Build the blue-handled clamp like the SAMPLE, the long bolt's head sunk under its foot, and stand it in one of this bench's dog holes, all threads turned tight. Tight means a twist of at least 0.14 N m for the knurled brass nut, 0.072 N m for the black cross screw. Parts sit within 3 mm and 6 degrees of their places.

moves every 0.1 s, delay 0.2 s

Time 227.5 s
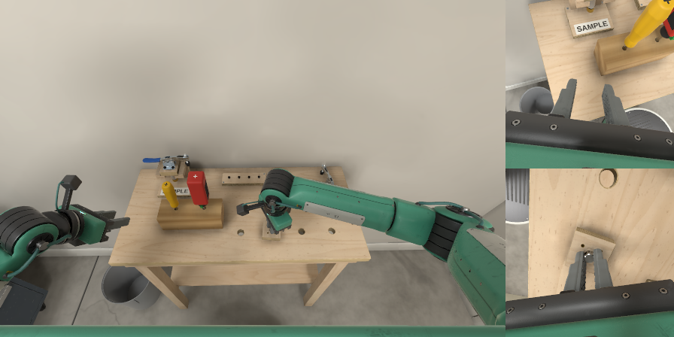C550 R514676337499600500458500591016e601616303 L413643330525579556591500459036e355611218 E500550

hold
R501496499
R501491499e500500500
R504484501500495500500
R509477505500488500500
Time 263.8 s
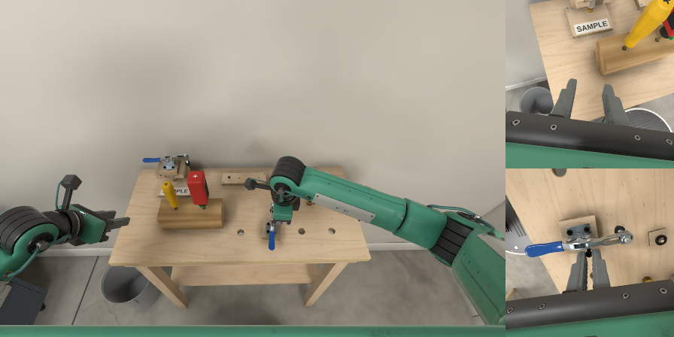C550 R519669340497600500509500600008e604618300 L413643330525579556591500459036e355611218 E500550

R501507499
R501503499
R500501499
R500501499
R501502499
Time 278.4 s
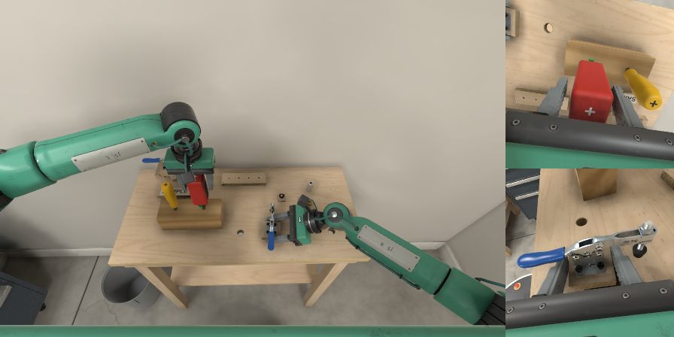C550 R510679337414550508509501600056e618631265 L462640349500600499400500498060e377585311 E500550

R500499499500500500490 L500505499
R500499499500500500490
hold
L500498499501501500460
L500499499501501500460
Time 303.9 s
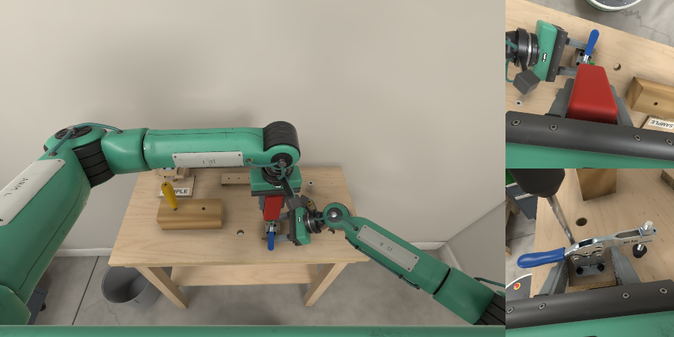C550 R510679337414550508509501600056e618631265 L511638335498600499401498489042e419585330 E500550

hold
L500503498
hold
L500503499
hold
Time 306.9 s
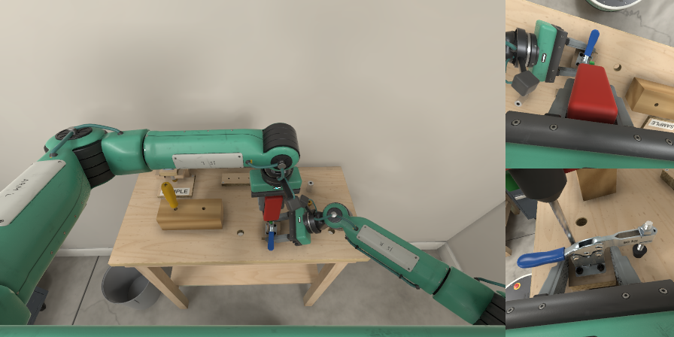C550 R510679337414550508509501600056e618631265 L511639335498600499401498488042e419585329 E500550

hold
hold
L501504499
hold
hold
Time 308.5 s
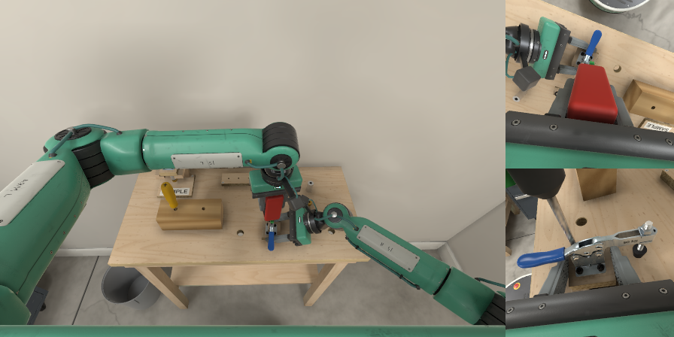C550 R510679337414550508509500600056e618631264 L511637335499600500402499482042e419584329 E500550

L500490509500503500500
L500495513500504500500
L500498512500503500500
L500499508500502500500
L500499503
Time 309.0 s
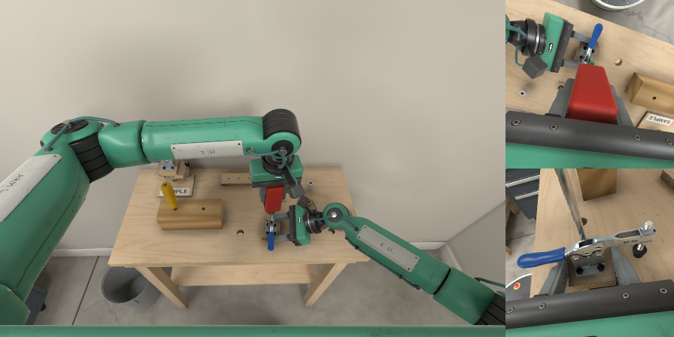C550 R510679337414550508509501600056e618631264 L511632339499600500401499486042e420581330 E500550

hold
hold
L498502499501500499500e499507498
L498506499e498509497
L499506499500501499500e498506498
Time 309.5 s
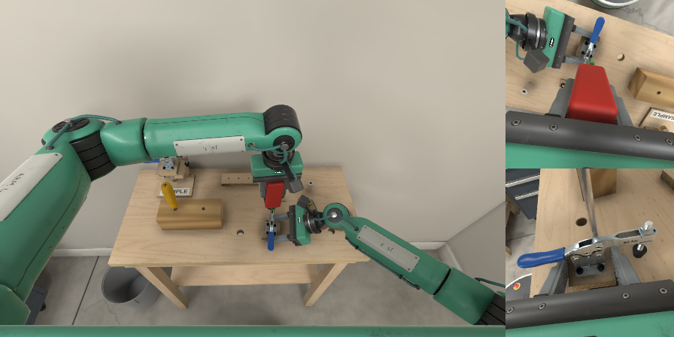C550 R510679337414550508509500600056e618631264 L512633341499600500401499488042e420582330 E500550

L499503499e501501500
L500502499
L500501499
L500501498
L499502498
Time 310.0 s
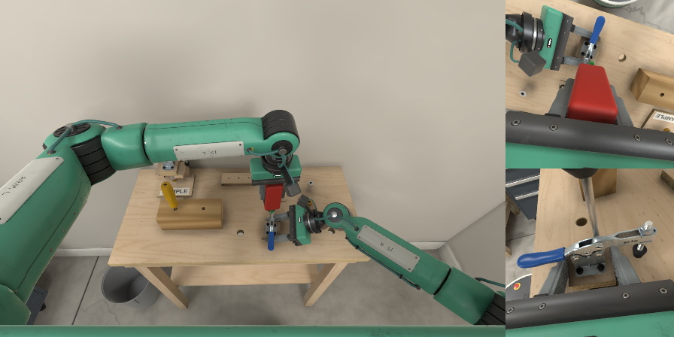C550 R510678337414550508509501600056e618631264 L511636341500600500401500489042e420583330 E500550

L499502499
L499503499
hold
hold
hold
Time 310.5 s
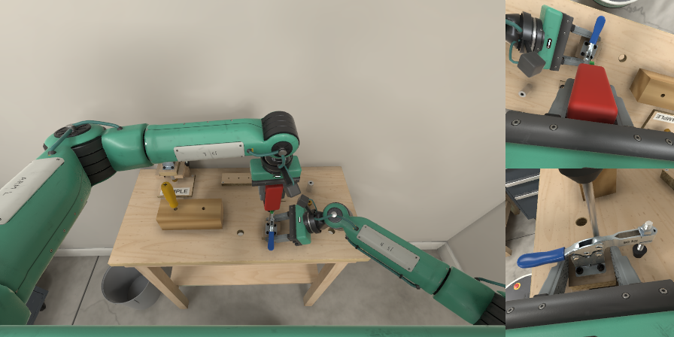C550 R510679337414550508509501600056e618631265 L511636341500600500401500489042e420584330 E500550

L500503500
hold
hold
L500503500
hold
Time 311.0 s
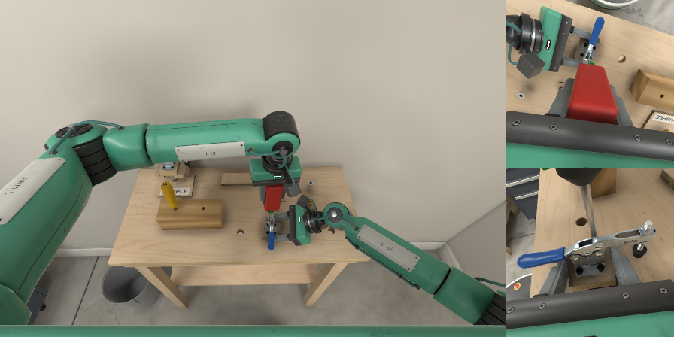C550 R510678337414550508509501600056e618631265 L511637341499600499401499489042e420584330 E500550

hold
L500502499
hold
hold
hold
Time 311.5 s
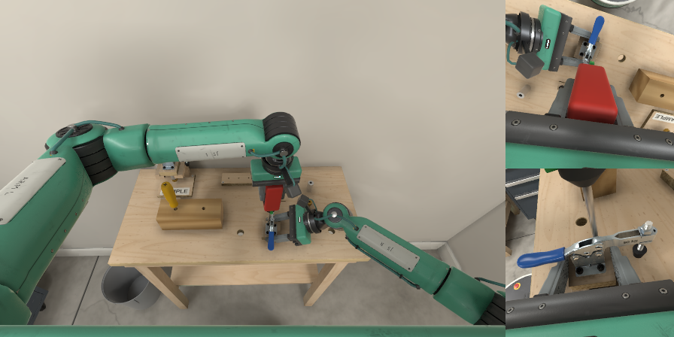C550 R510678337414550508509501600056e618631265 L511637341499600500401499489042e420584330 E500550

hold
L500503499
hold
hold
hold
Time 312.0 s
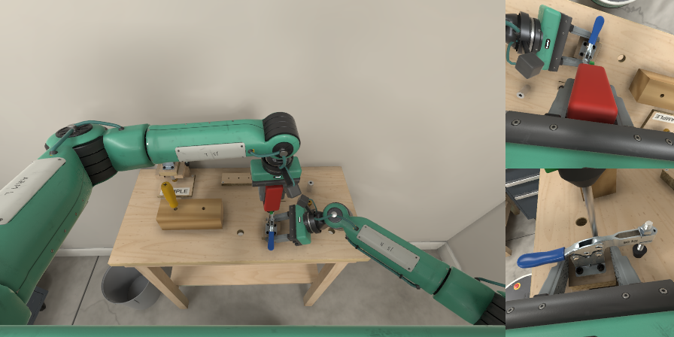C550 R510678337414550508509501600056e618631265 L511637341499600500401499489042e420584330 E500550

hold
hold
hold
hold
L500503499
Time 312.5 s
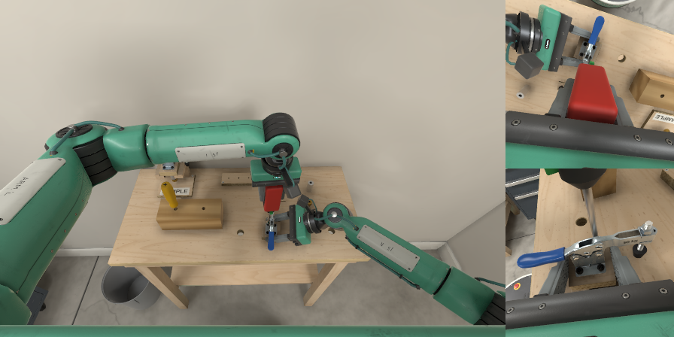C550 R510678337414550508509501600056e618631265 L511637341499600500401499489042e420584330 E500550

hold
hold
hold
hold
hold
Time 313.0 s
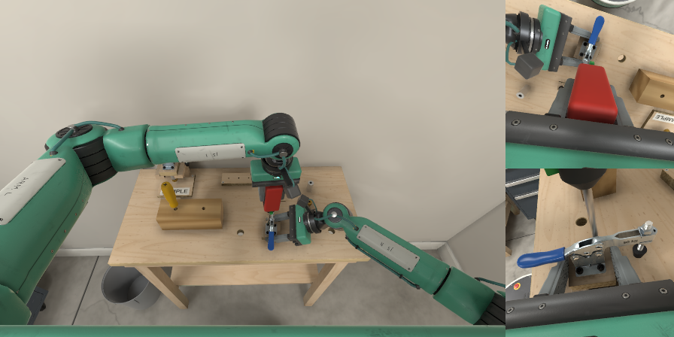C550 R510678337414550508509501600056e618631265 L511637341499600500401499489042e420584330 E500550

hold
L500503499
hold
hold
hold
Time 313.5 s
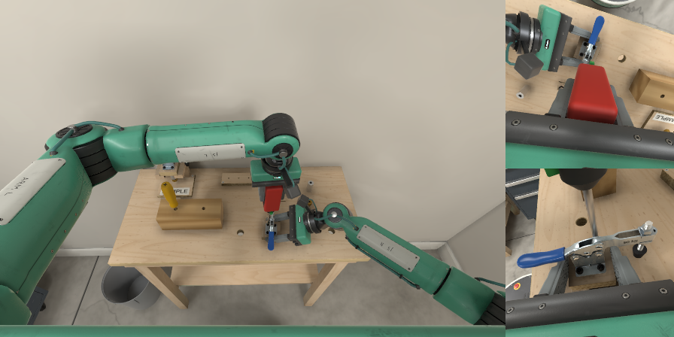C550 R510678337414550508509501600056e618631265 L511637341499600500401499489042e420584330 E500550

hold
L500503499
hold
hold
L500503499
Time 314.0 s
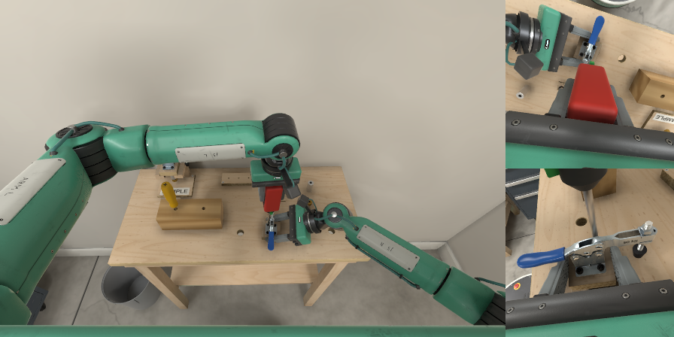C550 R510678337414550508509501600056e618631265 L511638341499600500401499489042e420584330 E500550

hold
hold
L500504499
hold
hold
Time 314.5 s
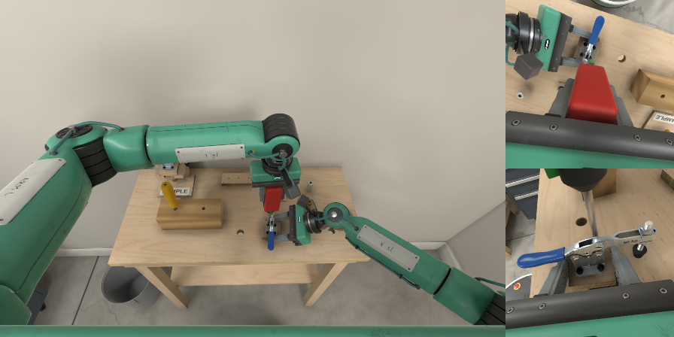C550 R510678337414550508509501600056e618631265 L511638341499600500401499489042e420584330 E500550

hold
hold
hold
hold
hold
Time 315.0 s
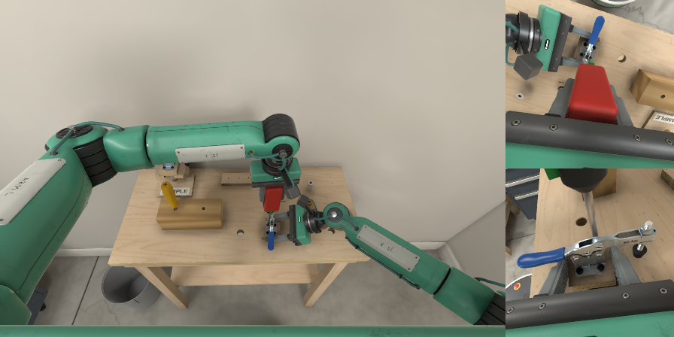C550 R510678337414550508509501600056e618631265 L511638341499600500401499489042e420584330 E500550

hold
hold
hold
L500504499
hold
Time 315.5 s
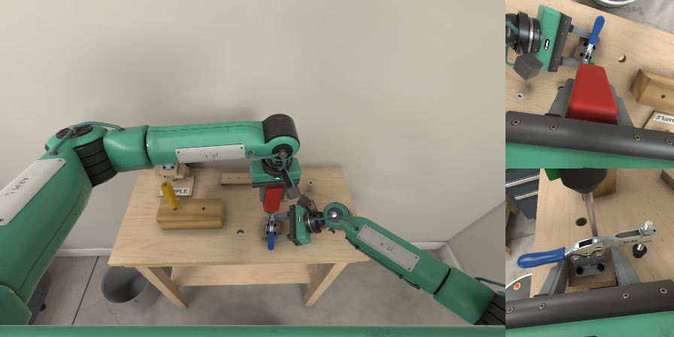C550 R510678337414550508509501600056e618631265 L511638341499600500401499489042e420584330 E500550

hold
hold
hold
hold
hold
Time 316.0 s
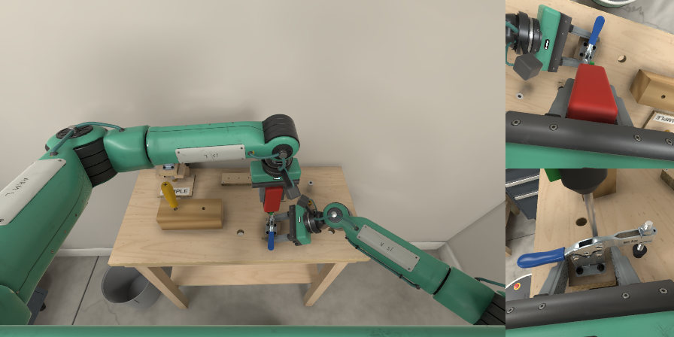C550 R510678337414550508509501600056e618631265 L511638341499600500401499489042e420584330 E500550

hold
L501504499
hold
hold
hold
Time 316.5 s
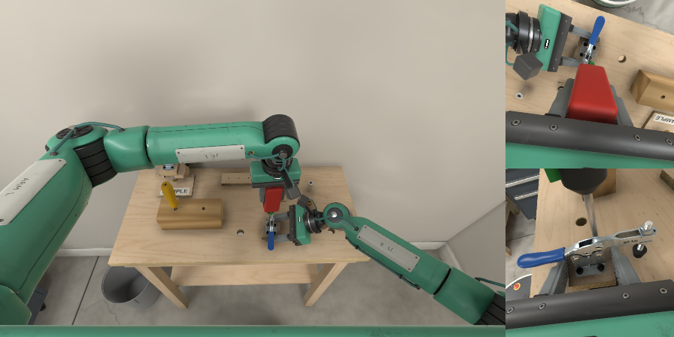C550 R510678337414550508510501600056e618631265 L511638341498600500401498488042e420584330 E500550

hold
hold
hold
hold
L500501499500501498500
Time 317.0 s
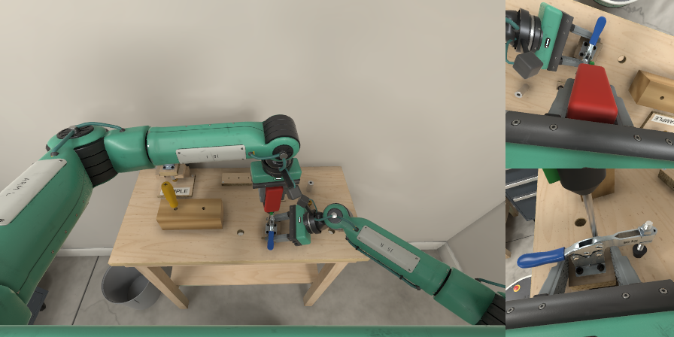C550 R510678337414550509511501599056e618631264 L511638341499600500401499487042e420585330 E500550

L500499499500500498500
L500498499500498498500
L500498499500496498500
L500497499
L500495499
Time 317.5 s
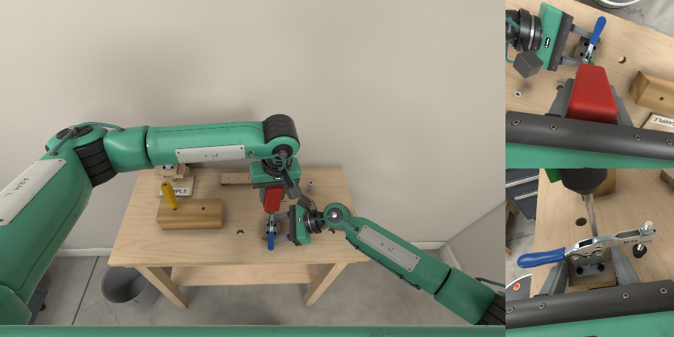C550 R510678337414550508509501600056e618631264 L511638341499600500401499483042e420585329 E500550

L501491499
L500487499500499499500
L499480498
L498474499
L492469500501501499500
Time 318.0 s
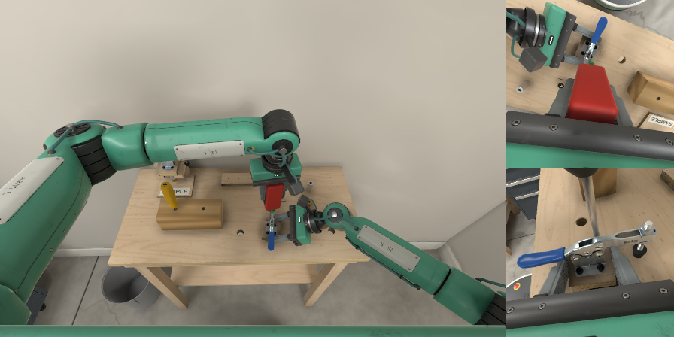C550 R510678337414550508509501600056e618631264 L511631341500600500402500482042e420582330 E500550

L484468501500502500500
L471469503500503500500
L460474505500504500500
L453478506500504500500
L450483506500504500500
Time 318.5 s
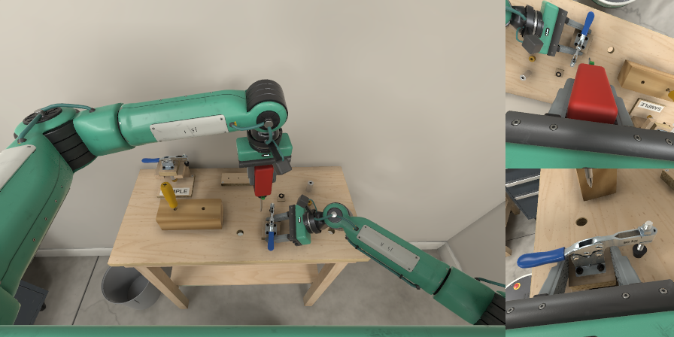C550 R510678337414550508509501600056e618631264 L500617343501600500401501487042e408574329 E500550

L449488506500504500500
L449494507500505501500
L451502506500504501500
L454509505500504500500
L465516504500503500500
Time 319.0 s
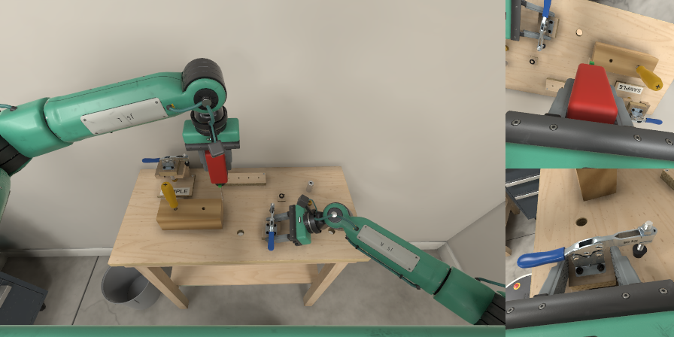C550 R510678337414550508509500600056e618631264 L470614347501600500400501496042e385570320 E500550

L477519502500502501500
L489516501
L497509500
L501503499500500500500
L501500498
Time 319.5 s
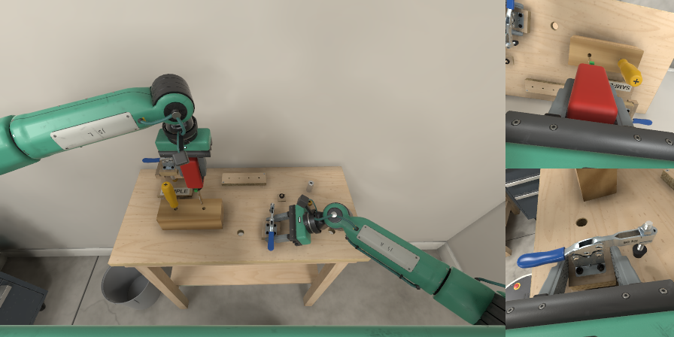C550 R510678337414550508509501600056e618631264 L462622349500600500400500498042e376573313 E500550

hold
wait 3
L501498499
L502498499
hold
hold
